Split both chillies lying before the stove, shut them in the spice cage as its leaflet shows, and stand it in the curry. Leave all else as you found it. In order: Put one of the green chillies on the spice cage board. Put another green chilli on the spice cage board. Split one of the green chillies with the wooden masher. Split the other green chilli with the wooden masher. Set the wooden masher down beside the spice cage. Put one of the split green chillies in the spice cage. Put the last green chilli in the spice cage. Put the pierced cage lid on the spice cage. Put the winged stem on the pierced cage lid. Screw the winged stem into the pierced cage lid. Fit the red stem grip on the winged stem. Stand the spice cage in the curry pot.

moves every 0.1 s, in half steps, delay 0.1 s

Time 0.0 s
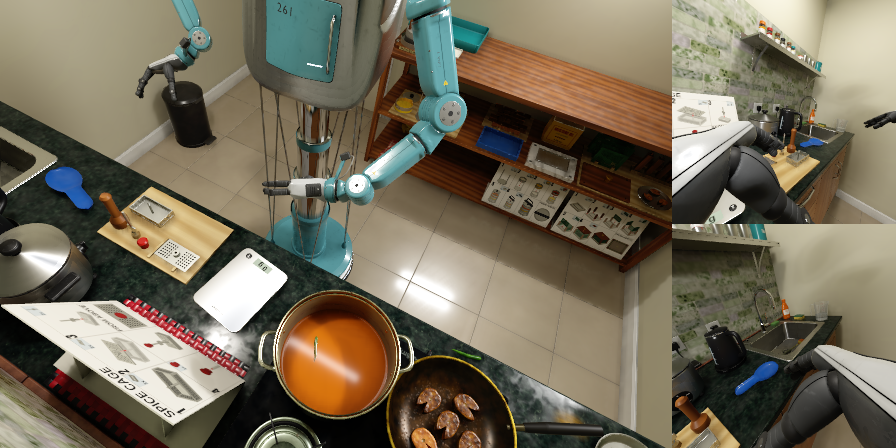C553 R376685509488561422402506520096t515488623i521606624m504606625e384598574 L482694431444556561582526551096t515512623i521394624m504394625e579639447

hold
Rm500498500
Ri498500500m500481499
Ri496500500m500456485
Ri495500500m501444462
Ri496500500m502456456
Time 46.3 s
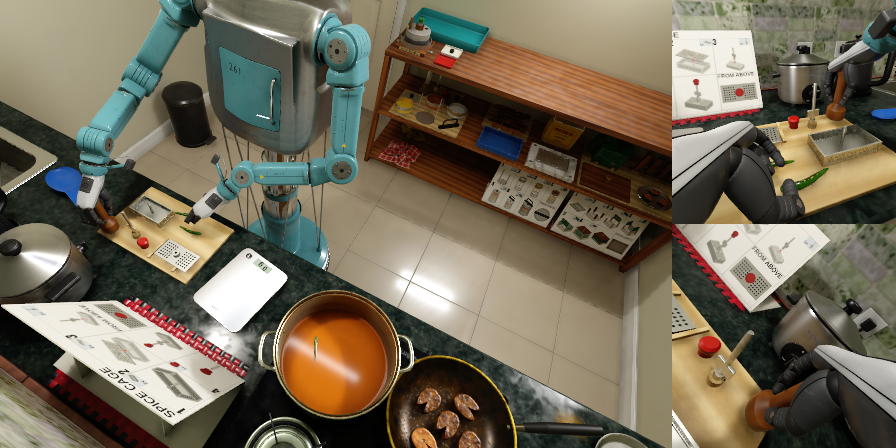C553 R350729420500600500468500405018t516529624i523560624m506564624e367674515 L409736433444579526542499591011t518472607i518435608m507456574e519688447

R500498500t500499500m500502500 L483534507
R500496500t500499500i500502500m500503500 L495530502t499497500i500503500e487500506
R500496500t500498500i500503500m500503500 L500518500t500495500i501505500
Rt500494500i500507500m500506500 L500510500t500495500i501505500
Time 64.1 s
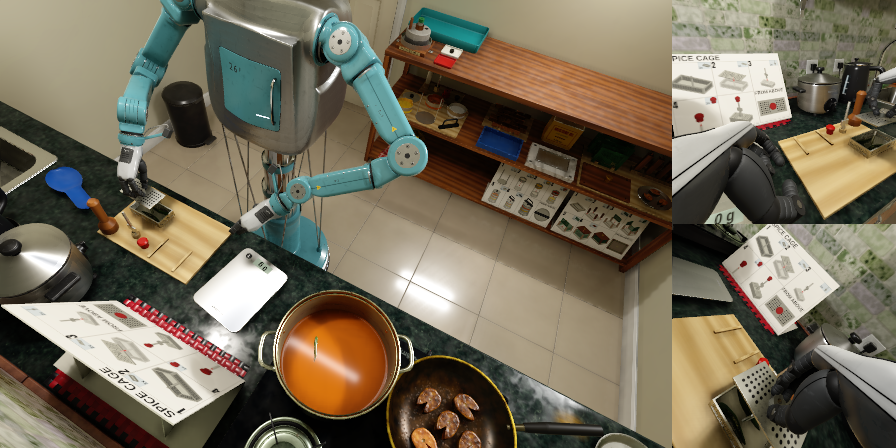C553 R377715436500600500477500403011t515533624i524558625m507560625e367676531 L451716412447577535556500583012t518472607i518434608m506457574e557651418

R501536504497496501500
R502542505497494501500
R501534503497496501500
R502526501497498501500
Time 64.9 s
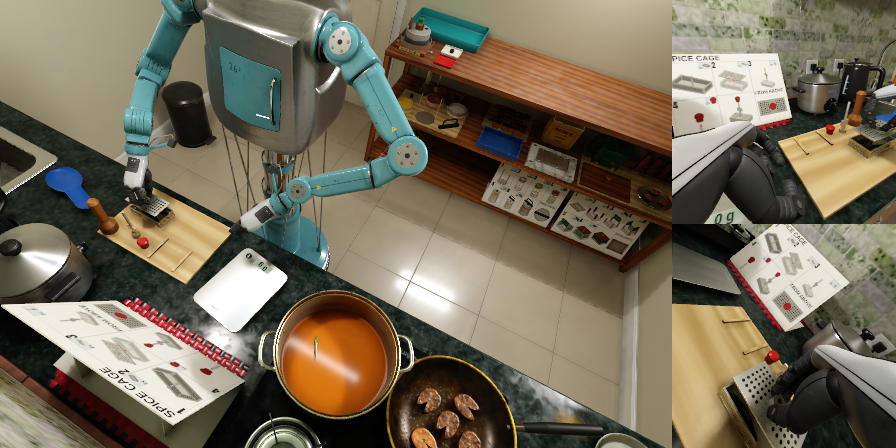C553 R377725437499600498481497402011t515533624i524558625m507560625e369678534 L451716412447577535556500583012t518472607i518434608m506457574e557651418

hold
hold
R500498500
R500500500e492496497
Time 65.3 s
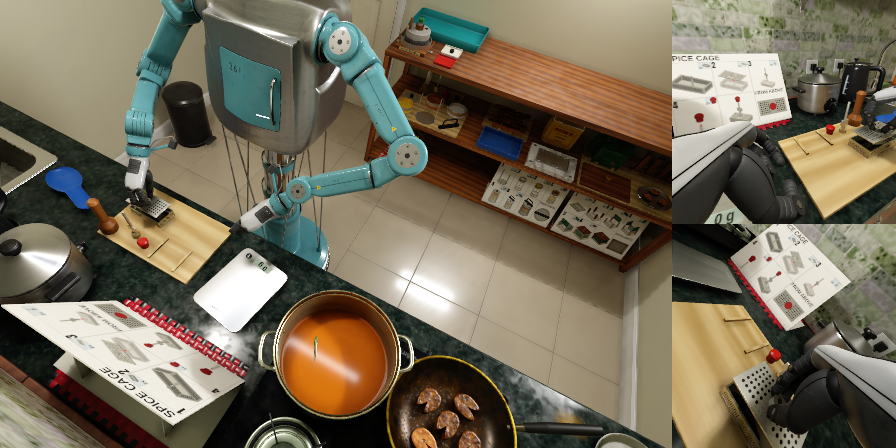C553 R377726437499600498480497402011t515533624i524558625m507560625e370678534 L451716412447577535556500583012t518472607i518434608m506457574e557651418

R500510500t500513496
R500522500501500498500
R500528500
R500526500501500498500t500510497i499495498m500495498
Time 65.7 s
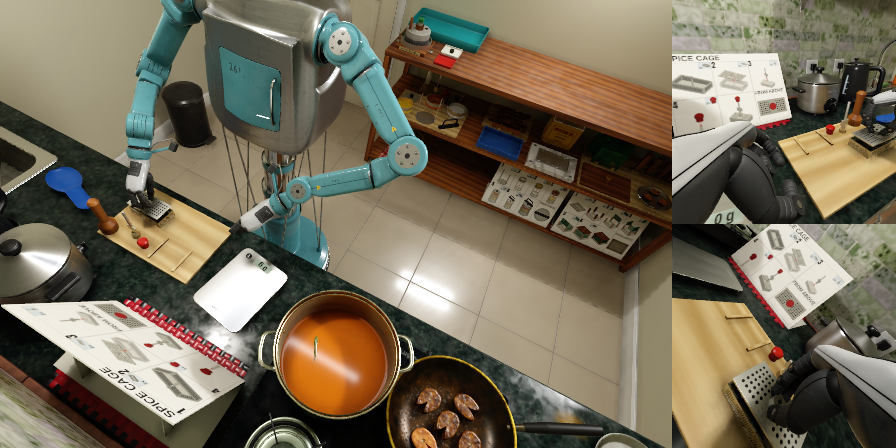C553 R377729437499600498480498402011t515533624i524558625m507560625e369678534 L451716412447577535556500583012t518472607i518434608m506457574e557651418

R499518502t500503499i500499499m500498499
Rt500499500i500501500m500501500
Rt500499500i500501500m500501500
Rt500498500i500502500m500502500
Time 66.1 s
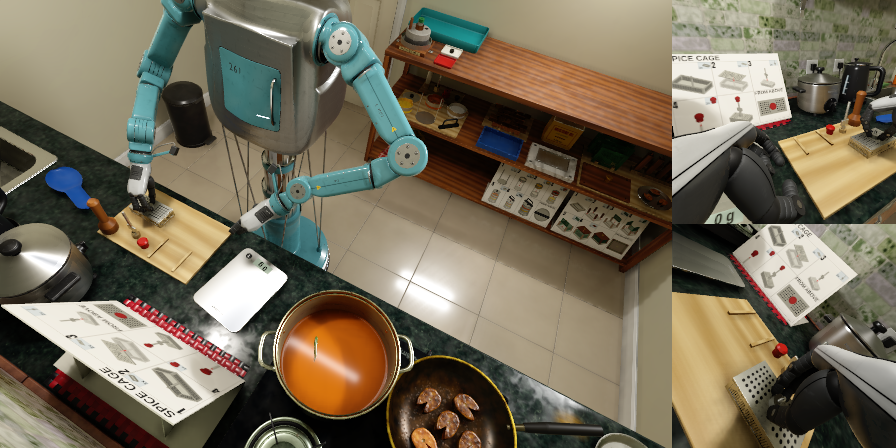C553 R377732437500600498480498402013t515532624i524559625m507561626e370679533 L451716412447577535556500583012t518472607i518434608m506457574e557651418

Rt500497500i500502500m500502500
Rt500494500i500507500m500505499
Rt500495500i500508500m500506499
Ri500506500m500504500
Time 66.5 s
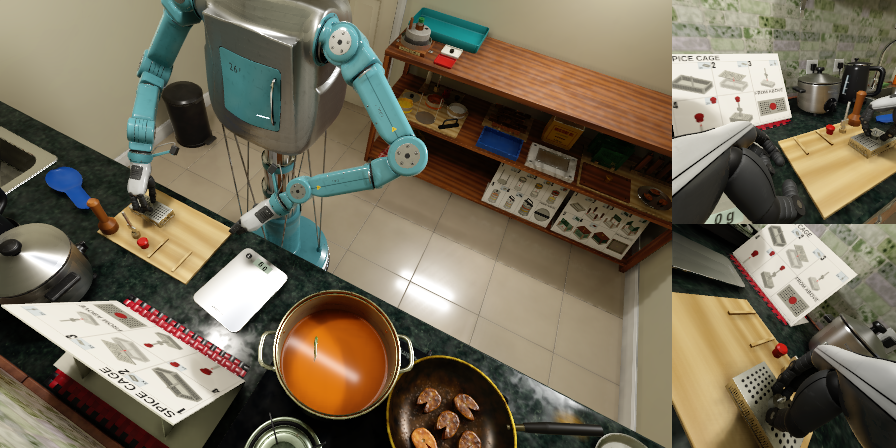C553 R377732437500600498480498402022t515528624i524564625m507566625e370679534 L451716412447577535556500583012t518472607i518434608m506457574e557651418

hold
hold
Rm500499500
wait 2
R500478500 L476506507502500501500
R501454498t500501500i500498500m500499500 L450512514503502503500
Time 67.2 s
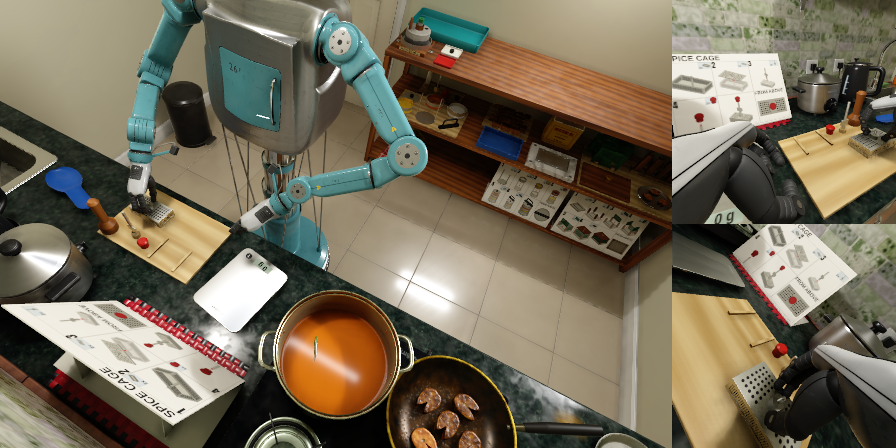C553 R377732437500600498480498402027t515526624i524568625m507568625e370679534 L451716412447577535556500583012t518472607i518434608m506457574e557651418

R495432490500502500500t501503500m500498500 L424516522503502503500
R493422478501508498500t500501500m500499500 L410518526502502505500
R490420463501514498500t501503499i499498499m500498499 L401518529502502505500e416548498
R487430447502520501500t500499500i499500500m499500500 L401520529502502505500e413542501
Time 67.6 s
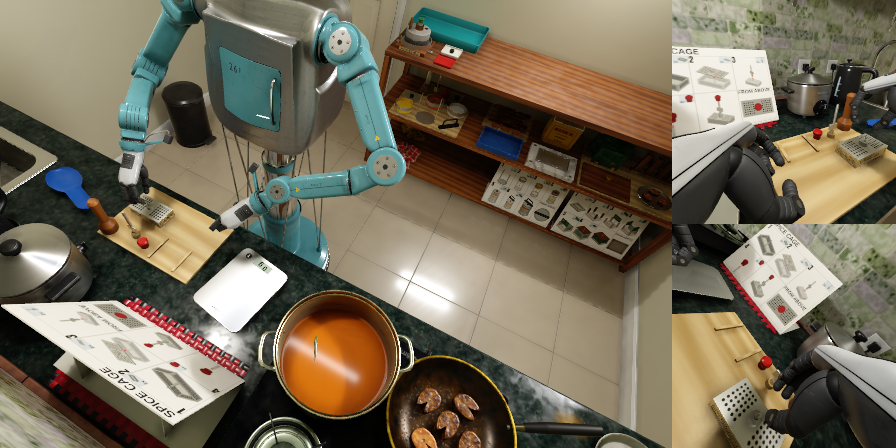C553 R376717434501600498477498403024t515528624i524566625m507566625e367677531 L434720417445574538557500582012t518472607i518434608m506457574e545660417

R482452432502526501500m499500500 L401520527502502505500
R480474425502530501500i500501501m500501501 L405522530504502506500
R483492435502526501500 L405520530504502506500
R489502452502518501500 L403520529
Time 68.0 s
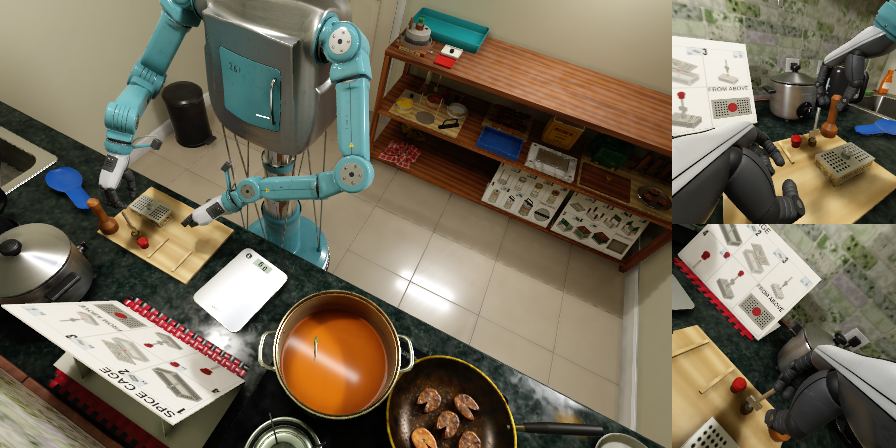C553 R372708420500600499459500409025t515527624i523566626m506567625e370676515 L413724423443571542559500581012t518472607i518434608m506457574e527668418

R494506475500510500500 L403520529503502503500e404522526
R496502492 L405518528502502505500e408514527
L424514522502500505500
L445510517501500503500
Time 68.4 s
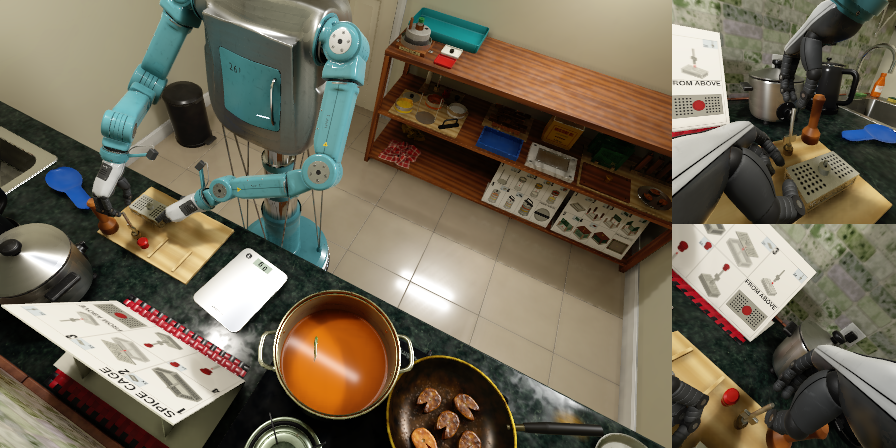C553 R371709415501600500453500412025t515527624i523566626m506567626e373676508 L393728429441568544560500580012t518472607i518434608m506457574e507673423

L472506507
hold
L500500500
hold
R500504500 L499502502
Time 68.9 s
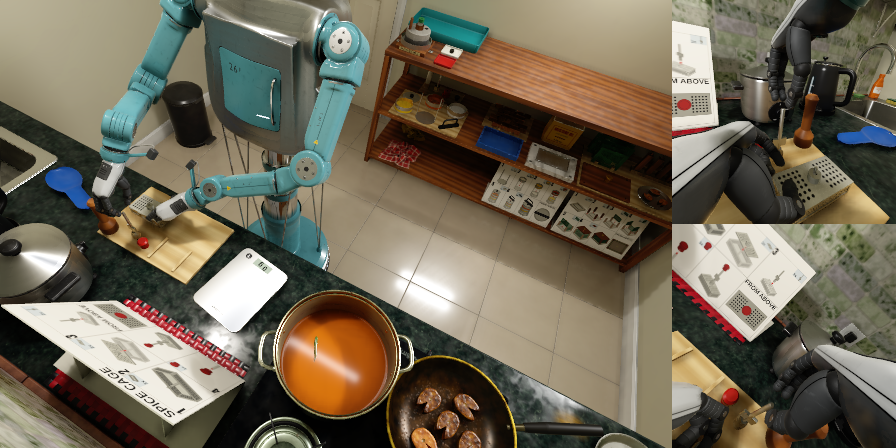C553 R371709415500600500453500412025t515527624i523566626m506567626e373676508 L388729430441567545560500580012t518472607i518434608m506457574e499674427

R499518497 L492516506
R499536497 L486532510
R499556497502500501500 L487534508
R498568499 L492528506
